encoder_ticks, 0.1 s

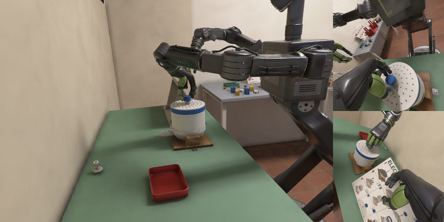R joints 138 63 -122 113 112 -55 1, 445 -221 271, 0 1 -100, 72 69 1, 32, tips 15 23 124, 23 70 125, 6 70 125, -10 40 66, -22 39 59. L joints 95 20 -85 62 128 -99 -90, 492 68 207, 1 -1 -100, 73 69 -1, 37, tips 15 -21 124, 24 -73 126, 6 -73 125, -10 -41 66, -21 -39 59. Torso joints 395. Base. Camera 535 1030 457, 5 -95 -31, -100 -3 -7
3616,2768,654,3331,3328,1417,2054,32,15,23,124,23,70,125,6,70,125,-10,40,66,-22,39,59,3128,2278,1083,2748,3510,924,1029,37,15,-21,124,24,-73,126,6,-73,125,-10,-41,66,-21,-39,59,395,0,0,2048

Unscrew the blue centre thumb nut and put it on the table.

3617,2767,654,3332,3327,1418,2056,32,15,23,124,23,70,125,6,70,125,-10,40,66,-21,39,59,3130,2256,1081,2719,3502,887,990,37,15,-21,124,23,-73,126,6,-74,125,-10,-41,65,-21,-39,59,395,0,0,2048
